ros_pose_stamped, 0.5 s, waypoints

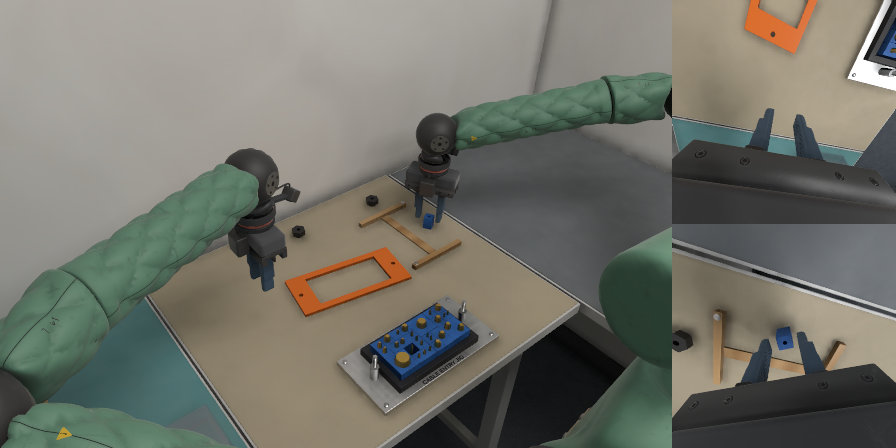R 729 -279 839, 0 0 -100, -88 -48 0, 37. L 667 194 953, 0 0 -100, -100 0 0, 29. Camera -22 534 1653, 64 -47 -61, -60 -80 -1
right_pose: {position: {x: 0.7287, y: -0.2789, z: 0.8387}, orientation: {x: 0.861, y: -0.508, z: 0.000, w: 0.001}}
right_gripper: {position: 0.0366}
left_pose: {position: {x: 0.6666, y: 0.1940, z: 0.9533}, orientation: {x: -0.707, y: 0.708, z: 0.001, w: 0.002}}
left_gripper: {position: 0.0287}

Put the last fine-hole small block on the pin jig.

right_pose: {position: {x: 0.7286, y: -0.2790, z: 0.8367}, orientation: {x: 0.861, y: -0.508, z: 0.001, w: 0.000}}
right_gripper: {position: 0.0000}
left_pose: {position: {x: 0.6664, y: 0.1943, z: 0.9534}, orientation: {x: -0.707, y: 0.707, z: -0.002, w: -0.001}}
